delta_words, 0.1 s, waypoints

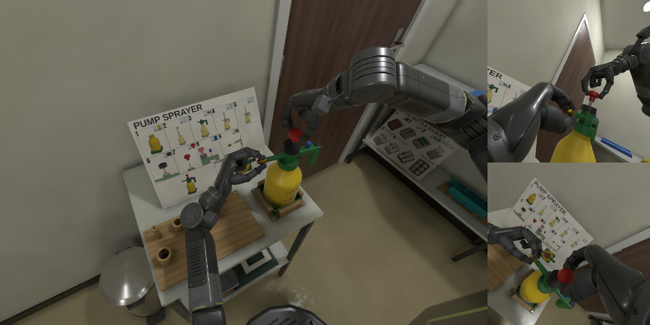R 147 398 441, 0 100 0, -64 0 77, 29, tips 16 24 124, 24 68 125, 7 68 125, -10 43 56, -22 42 51. L 62 482 409, 94 1 34, 24 68 -69, 7, tips 16 -36 124, 24 -58 125, 6 -58 125, -10 -43 56, -22 -42 50. Base. Camera 703, 3 76 64, 100 -3 0

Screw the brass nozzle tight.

R right 0 cw 1 close 14t501513497i499493499m500493498r500500500l500500500 L up 1 tipaway 14 tipleft 5 close 7t499489496i499503499m501503498r500501500l500500500 B500500500
